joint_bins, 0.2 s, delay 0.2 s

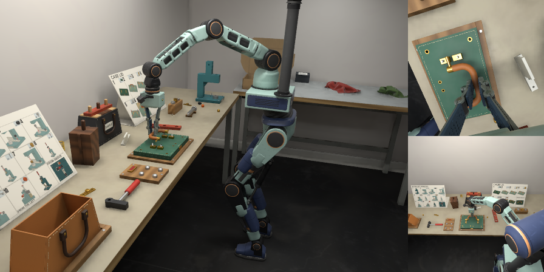R joints -41 61 13 64 -13 57 -38, 455 477 82, 0 1 -100, 100 5 0, 14. Torso joints 367. Base. Camera -226 1858 638, 28 -89 -35, -95 -31 4

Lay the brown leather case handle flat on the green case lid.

127 132 128 127 128 125 128 0 128 128 128 128
